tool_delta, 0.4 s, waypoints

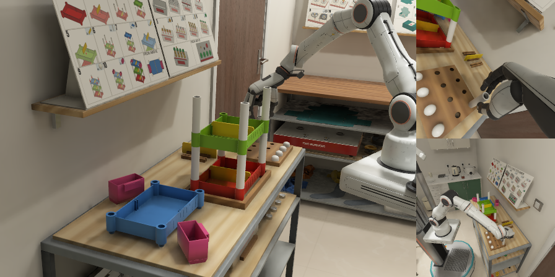R 232 535 1913, -4 100 -1, -99 -4 -14, 35, tips 21 38 176, 33 95 178, 9 94 178, -14 57 93, -31 55 84. Base. Camera 667, 1 31 95, 100 -3 0

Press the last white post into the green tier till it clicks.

R500500500500500500491t500504500i500495500m500495500r500500500l500500500 B500500500
